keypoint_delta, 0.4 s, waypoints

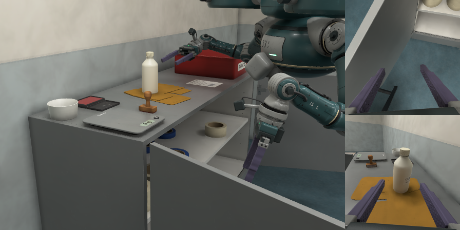R -5 251 1524, -70 29 -65, -68 -1 73, 80. L 197 409 798, -29 96 -2, 16 7 98, 80. Camera 659, 0 31 95, 100 -1 0

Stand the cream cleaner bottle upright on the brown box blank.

R502499503501500499501500498 L500500500500500500500500500
